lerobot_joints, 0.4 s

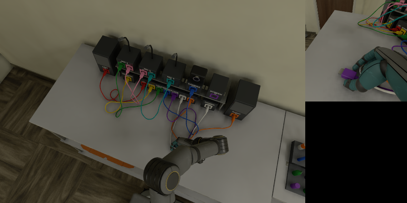R joints 145 -48 124 107 76 95 -103, 396 81 12, -50 26 -82, 46 89 0, 17, tips 13 19 105, 13 59 106, 6 37 62. Torso joints 494. Base. Camera 168 87 1000, 39 17 -91, 37 -93 -1
{"j1.pos": 144.7, "j2.pos": -47.7, "j3.pos": 124.5, "j4.pos": 107.0, "j5.pos": 76.3, "j6.pos": 95.5, "j7.pos": -102.8, "grip.pos": 21, "thumb_x.pos": 13.5, "thumb_y.pos": 18.8, "thumb_z.pos": 104.5, "index_x.pos": 13.1, "index_y.pos": 59.2, "index_z.pos": 105.7, "middle_x.pos": 5.6, "middle_y.pos": 36.6, "middle_z.pos": 61.8, "t1.pos": 494.3, "forward.pos": 0.0, "left.pos": 0.0, "turn_left.pos": 0.0}

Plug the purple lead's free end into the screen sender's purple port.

{"j1.pos": 144.7, "j2.pos": -47.7, "j3.pos": 124.5, "j4.pos": 107.0, "j5.pos": 76.4, "j6.pos": 95.5, "j7.pos": -102.9, "grip.pos": 0, "thumb_x.pos": 12.4, "thumb_y.pos": 26.5, "thumb_z.pos": 104.6, "index_x.pos": 13.1, "index_y.pos": 47.8, "index_z.pos": 105.9, "middle_x.pos": 5.6, "middle_y.pos": 36.6, "middle_z.pos": 61.2, "t1.pos": 494.3, "forward.pos": 0.0, "left.pos": 0.0, "turn_left.pos": 0.0}
